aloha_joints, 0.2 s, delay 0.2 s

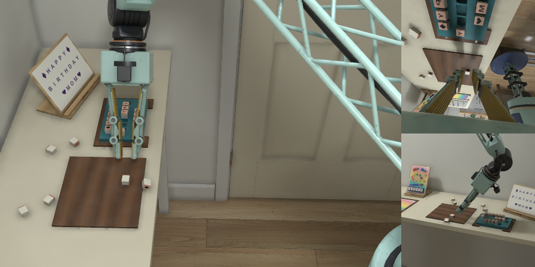R joints 51 65 82 24 65 -157, 596 -506 68, 1 59 -81, -100 1 0, 26. Torso joints 244. Base. Camera 406 424 1035, 1 -71 -70, -100 -2 1
[0.896, 1.128, 1.431, 0.424, 1.130, -2.745, 0.15, 0.244, 0.000, 0.000, 0.000]

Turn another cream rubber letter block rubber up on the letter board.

[0.900, 1.181, 1.407, 0.497, 1.254, -2.783, 0.15, 0.244, 0.000, 0.000, 0.000]
